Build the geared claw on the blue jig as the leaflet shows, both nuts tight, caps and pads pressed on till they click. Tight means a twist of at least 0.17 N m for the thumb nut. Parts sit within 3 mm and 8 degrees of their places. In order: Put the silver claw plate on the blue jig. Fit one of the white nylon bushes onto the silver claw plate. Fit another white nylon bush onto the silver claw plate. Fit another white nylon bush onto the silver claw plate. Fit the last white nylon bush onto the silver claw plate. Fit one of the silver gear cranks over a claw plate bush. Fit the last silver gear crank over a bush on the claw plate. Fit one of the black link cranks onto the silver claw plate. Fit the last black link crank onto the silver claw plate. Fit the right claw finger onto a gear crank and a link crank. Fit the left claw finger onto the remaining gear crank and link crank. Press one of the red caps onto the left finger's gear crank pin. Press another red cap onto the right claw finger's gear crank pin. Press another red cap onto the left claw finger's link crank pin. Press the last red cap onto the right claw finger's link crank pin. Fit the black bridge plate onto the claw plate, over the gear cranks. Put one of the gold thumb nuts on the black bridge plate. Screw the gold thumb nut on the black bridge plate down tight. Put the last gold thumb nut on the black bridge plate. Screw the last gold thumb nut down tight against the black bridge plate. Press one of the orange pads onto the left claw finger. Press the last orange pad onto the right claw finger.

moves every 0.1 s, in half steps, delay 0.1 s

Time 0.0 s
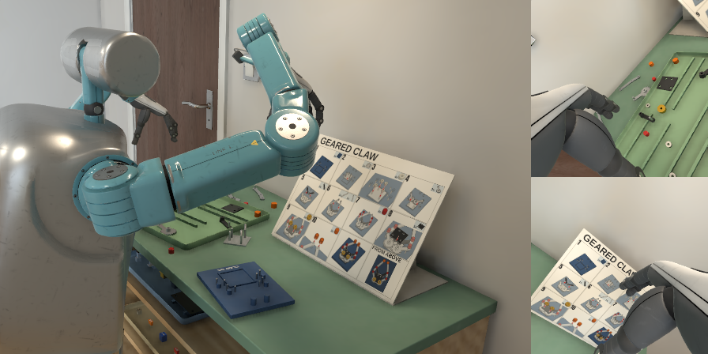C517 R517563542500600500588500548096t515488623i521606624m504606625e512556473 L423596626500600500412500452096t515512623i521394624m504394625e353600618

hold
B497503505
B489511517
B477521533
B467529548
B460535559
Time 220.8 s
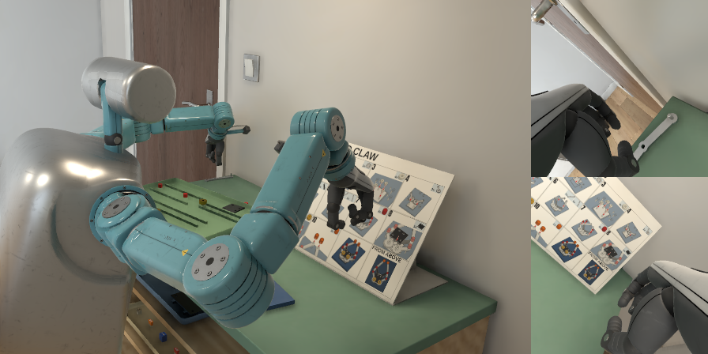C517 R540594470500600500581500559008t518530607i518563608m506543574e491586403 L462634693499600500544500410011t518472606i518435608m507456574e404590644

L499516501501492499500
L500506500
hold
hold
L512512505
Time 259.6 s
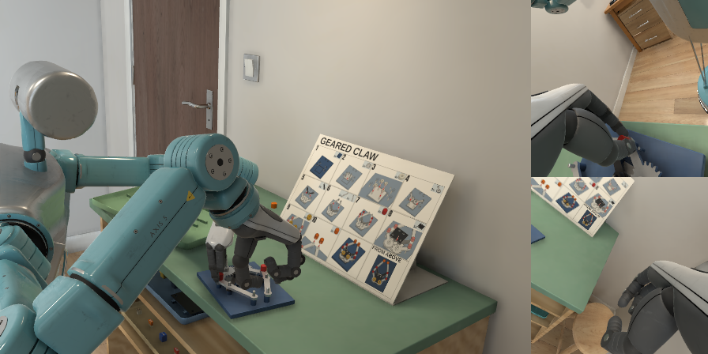C517 R504594414500600500590500544008t518530607i518563608m506543574e444586357 L480635499500600500517500599000t516464624i516443625m506455564e440603573

Lt501483494i503516494
Lt501481493i503518493
Lt501479491i503521491
Lt501478490
hold
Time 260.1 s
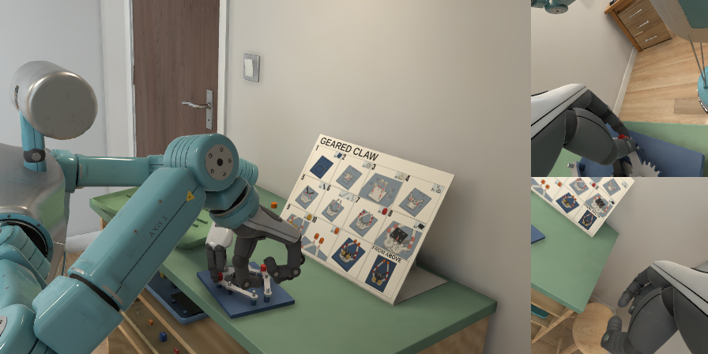C517 R504594414500600500590500544008t518530607i518563608m506543574e444586357 L480636500500600500517500599000t517463624i517444625m506455563e440604573

L503504499
L503502499
L504500500
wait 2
Lt500484494i503517493
Lt500495498i501506498
Lt500501500i500499500
L503500499t500501500i500499500
Lt500501500i500498500
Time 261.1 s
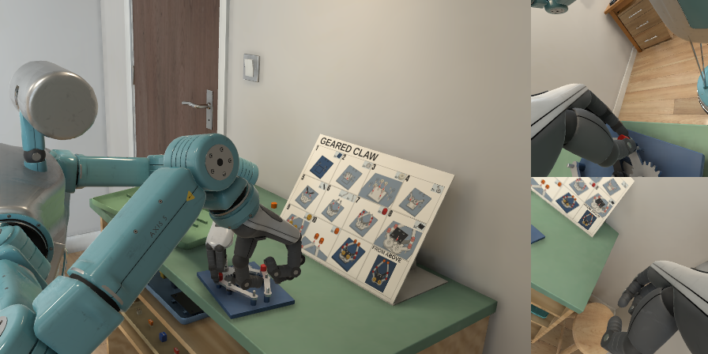C517 R504594414500600500590500544008t518530607i518563608m506543574e444586357 L480636500500600500517500599001t518464624i516442625m506455563e440604573

Lt500501500i500498500
Lt499504500i499495500m500500502
Lt498506500i499494500m500501505
Li499496500m500501504
Lm500501507
L500496500
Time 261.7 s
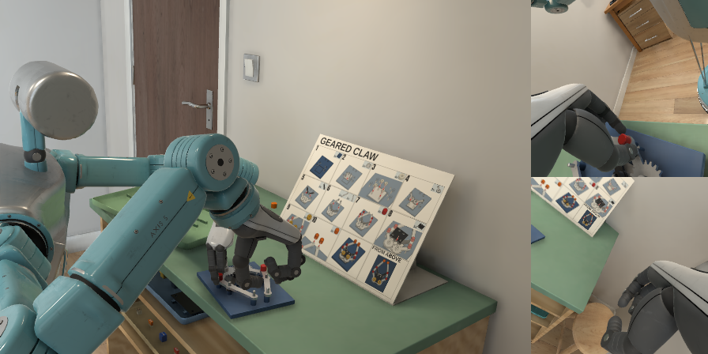C517 R504594414500600500590500544008t518530607i518563608m506543574e444586357 L481636499500600500517500599009t516470624i515435625m506456567e440604573

L500478500m500500505
L500458504
L492452531500490500500m500500502e487472527
L485460561500480500500e467476560
L478474590500474500500
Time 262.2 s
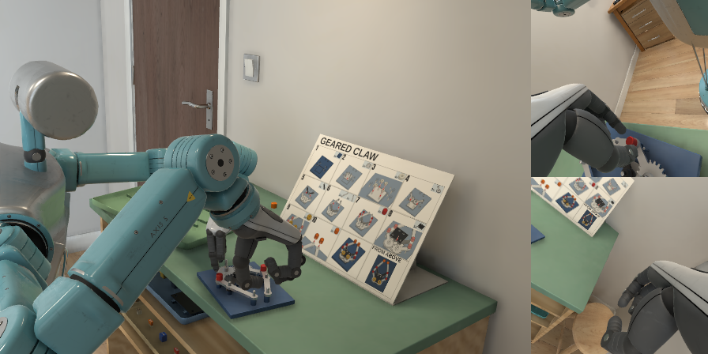C517 R504594414500600500590500544008t518530607i518563608m506543574e444586357 L480628504500600500512500599010t516471624i515435625m507457573e440600574

L474488604499472502500m500499501
L473496611499470502500
L473498611500470500500
L471500609502470501500e417496571
L471500609501470503500e413494563
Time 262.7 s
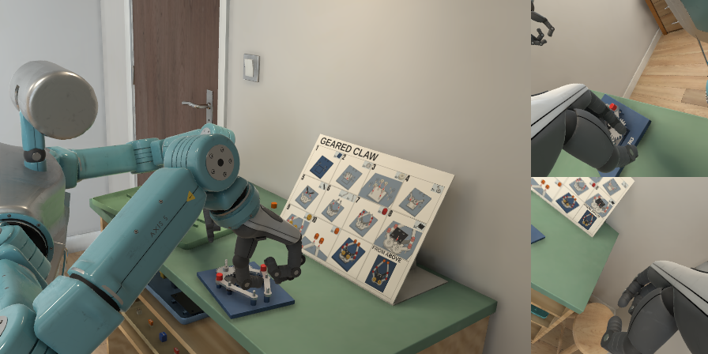C517 R504594414500600500590500544008t518530607i518563608m506543574e444586357 L473625531501600499486501599010t516471624i515435625m507456574e422600596

L474500609501470503500e411496555
L473500611500470500500
L473500611500470500500
L473500611502470501500
L474500609502470501500
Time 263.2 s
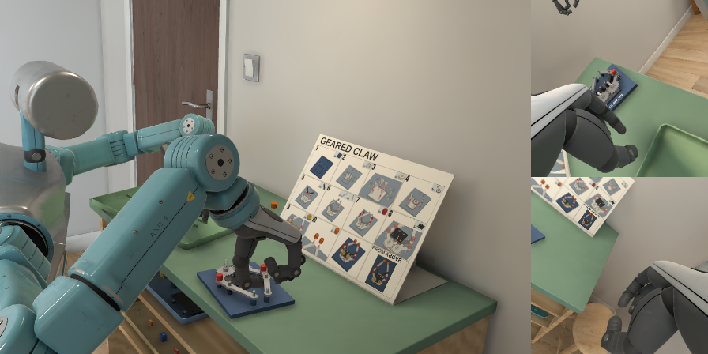C517 R504594414500600500590500544008t518530607i518563608m506543574e444586357 L465625560501600499459501591010t516471624i515435625m507456575e399599610

L474500609502468501500
L473500611500468500500
L473500611500470500500
L473500611502470501500
L474500609502470501500
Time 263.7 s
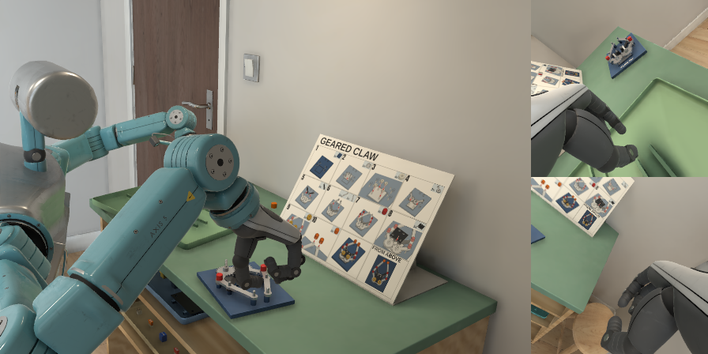C517 R504594414500600500590500544008t518530607i518563608m506543574e444586357 L458625589501600499435501576010t516471624i515435625m507456575e379598614

L472500608502470501500
L471500609500470500500
L473500611500468500500
L473502611502468501500
L474504609502470501500
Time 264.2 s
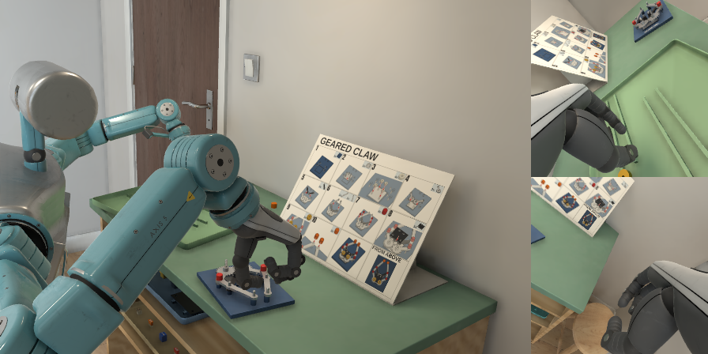C517 R504594414500600500590500544008t518530607i518563608m506543574e444586357 L451625618500600499417501555010t516471624i515435625m507456575e368596614

L473506606502470501500
L475510600502472501500e496492500
L479516586502476501500
L486524560501482498500
L493532533500488500500
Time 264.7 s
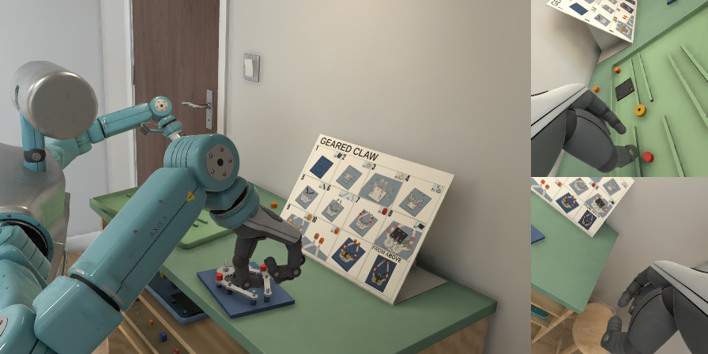C517 R504594414500600500590500544008t518530607i518563608m506543574e444586357 L445628643500600499406500534010t516471624i515435625m507456575e367595614

L496520514502494501500
hold
L500500500
hold
hold
L499514490
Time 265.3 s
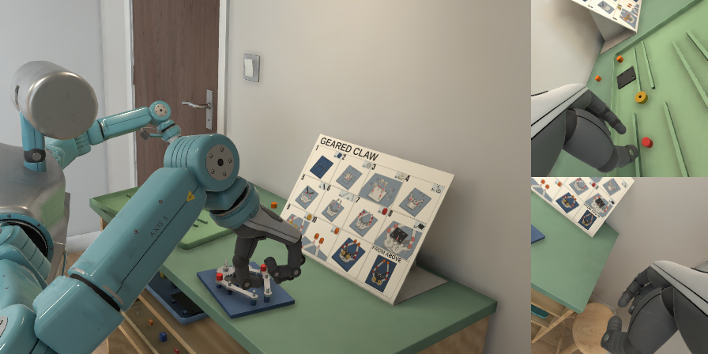C517 R504594414500600500590500544008t518530607i518563608m506543574e444586357 L444631646500600500405500530010t516471624i515435625m507456575e367596614

L497528482501500498500
L498538485
L498540492
L500536496
L500526500
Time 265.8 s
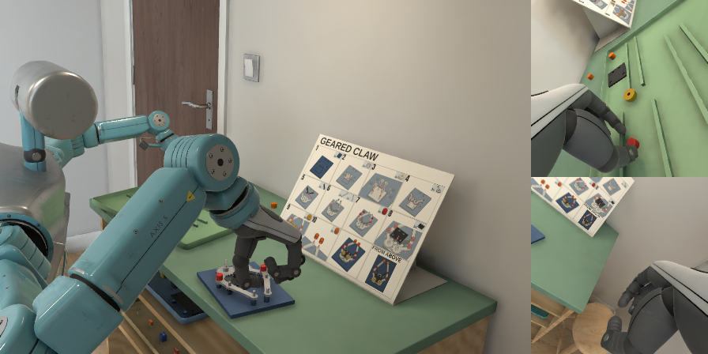C517 R504594414500600500590500544008t518530607i518563608m506543574e444586357 L444638643500600500405500530010t516471624i515435625m507456575e363596614

L500514500
hold
Lt499500501
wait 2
Lt500496500i501504500
Lt500495500
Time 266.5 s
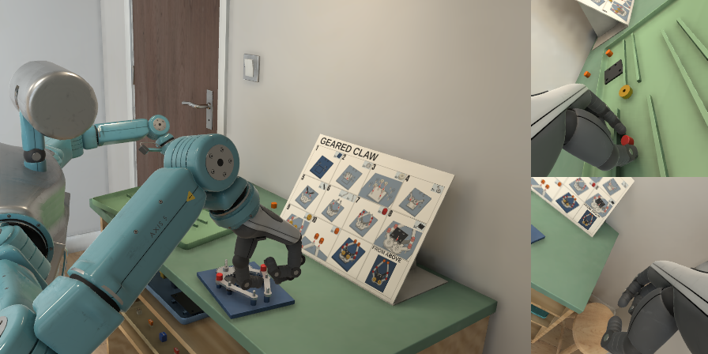C517 R504594414500600500590500544008t518530607i518563608m506543574e444586357 L444641643500600500405500530010t515471625i515435625m507456575e363597614

Lt500495500i500504500
Lt500495500i500504501
Lt500494500
L502502501t500494500i501506500
Lt500495498i501504498m500500499
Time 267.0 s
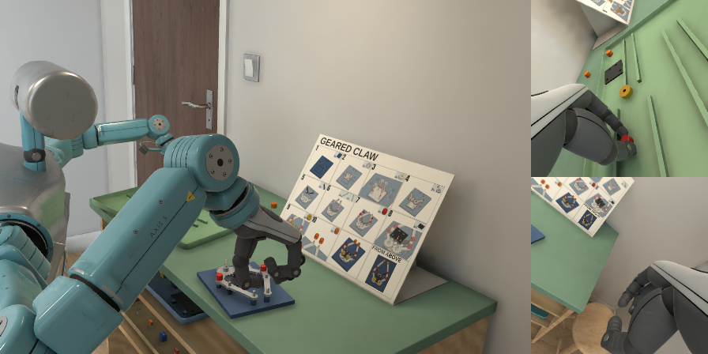C517 R504594414500600500590500544008t518530607i518563608m506543574e444586357 L444641643500600500405500530003t515466625i516440626m507456575e363597614

Lt500491496i501509496m500500497
Lt501487495i502512495
Lm500500497
Lm500500497
L500498500t501493498i501506498m500500497
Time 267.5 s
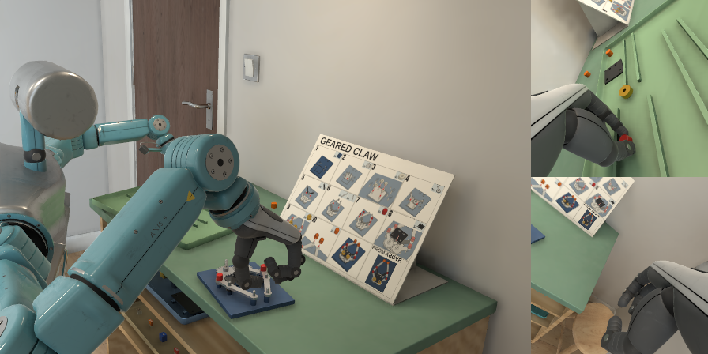C517 R504594414500600500590500544008t518530607i518563608m506543574e444586357 L444642643500600500405500530001t515465624i516442625m507456571e363597614

L500486500t501495499i500504499m500500497
L500472500m500500497
L500454500m500500497
L500440500
L500442500
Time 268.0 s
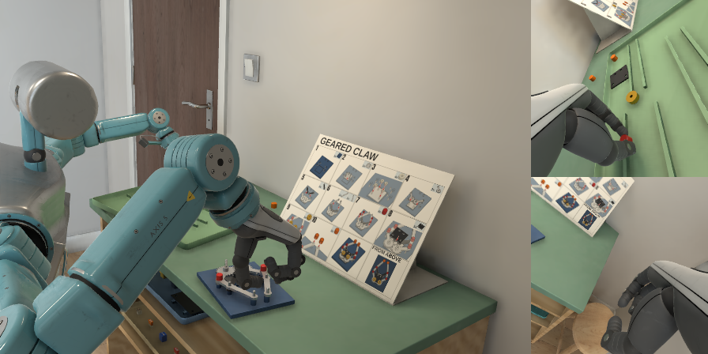C517 R504594414500600500590500544008t518530607i518563608m506543574e444586357 L444634643501600500405500530002t515465625i516441626m507456567e363596614

L500452500
L500472500
L500490500
hold
hold
L508490484
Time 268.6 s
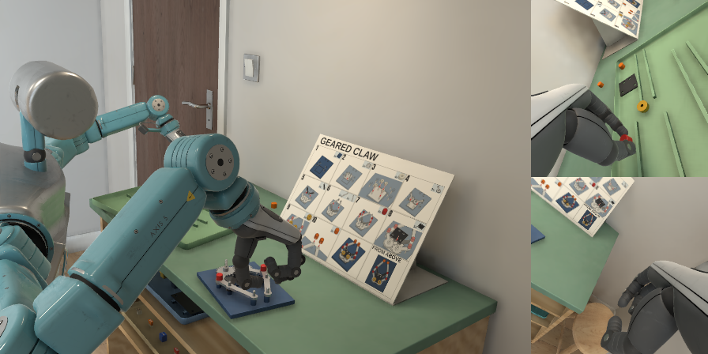C517 R504594414500600500590500544008t518530607i518563608m506543574e444586357 L444626643500600500405500530002t515465625i516441626m507456566e365595614

L517482461
L528482437500502500500
L536488421
L542496408t501493498i501507498
L544498400498502499500t501492498i501508498m500500499
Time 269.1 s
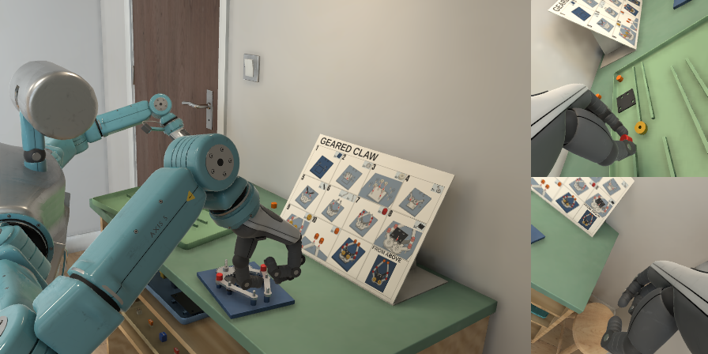C517 R504594414500600500590500544008t518530607i518563608m506543574e444586357 L449623631500600501405500531002t515465625i516441626m507456566e365595614

L544498397498504499500t501491497i501509497m500499498
L545500399t502490497i502510497
L546500397500504500500t502489496i502511496m500499498e541500502
L546500397t502488496i502511496
L546498397498504499500
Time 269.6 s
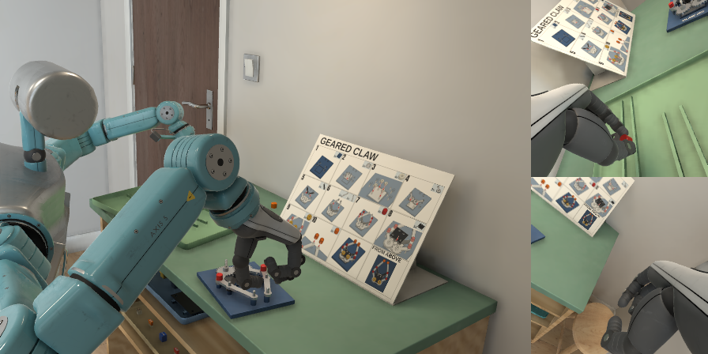C517 R504594414500600500590500544008t518530607i518563608m506543574e444586357 L459623608500600500405500532001t516465624i516442625m507455564e371596614

L545500399
L545500399
L545500399500502500500
L546500397500504500500e576498484
L546502397
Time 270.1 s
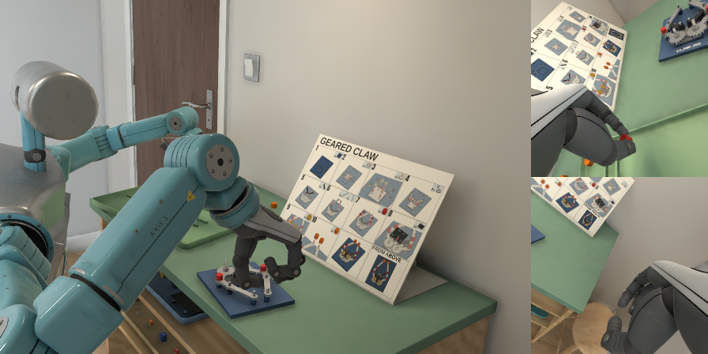C517 R504594414500600500590500544008t518530607i518563608m506543574e444587357 L473622578500600500406500535001t516464624i516442625m507455563e388597613

L545500399498504499500
L545500399
L545500399500502500500
L544500397500502500500
L544500397501504498500e581490447
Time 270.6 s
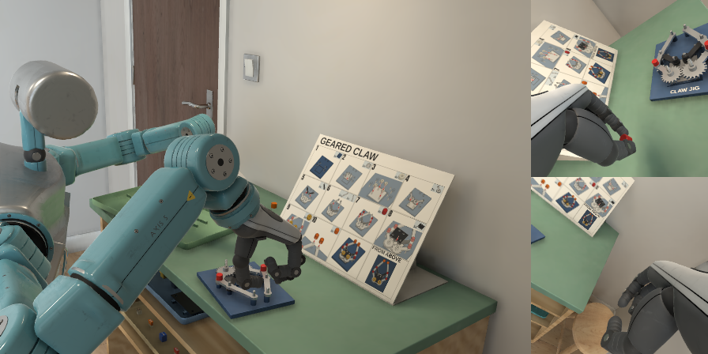C517 R504594414500600500590500544008t518530607i518563608m506543574e444586357 L485623551500600500407500537001t516464624i516442625m507455563e410597605

L545500399e578488440
L546500397498502499500e575490434
L546500397498502499500e569492428
L545504399498504499500e566494421
L544510400e558496420
